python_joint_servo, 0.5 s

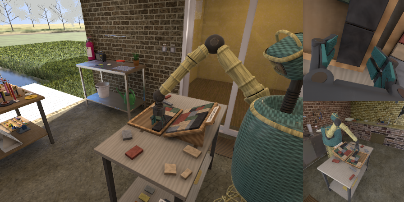R joints 137 10 21 105 -33 -41 -55, 728 -113 55, 0 1 -100, -100 -2 0, 79. Torso joints 566. Base. Camera 192 806 756, 49 -76 -43, -84 -54 -1
arm.servo_j([2.396, 0.172, 0.370, 1.836, -0.582, -0.710, -0.955])
arm.gripper.move(0.079)
torso.move(0.566)
base.move(0.000, 0.000, 0.000)

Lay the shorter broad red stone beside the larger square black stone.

arm.servo_j([2.405, 0.071, 0.434, 1.788, -0.510, -0.749, -0.862])
